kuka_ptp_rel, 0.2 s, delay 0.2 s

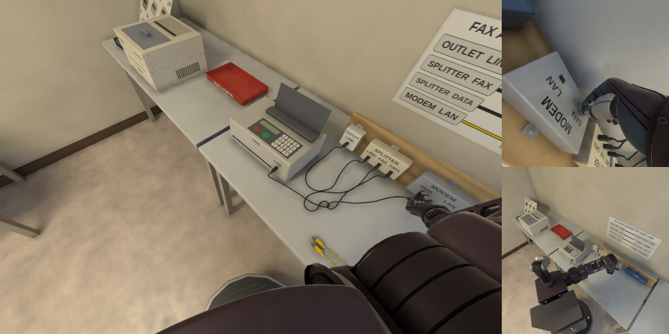R joints 151 88 125 86 -46 -42 -1, 222 -650 72, 73 -68 -5, -4 4 -100, 0, tips 11 42 104, 13 59 105, 5 38 53, -8 36 47, -18 35 43. Torso joints 686. Base. Head -19 55. Camera 118 -26 656, 54 -18 -82, -32 -95 0

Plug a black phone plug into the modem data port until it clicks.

PTP_REL {A1 1.29, A2 0.33, A3 1.62, A4 1.70, A5 9.54, A6 -1.40, A7 -5.46}
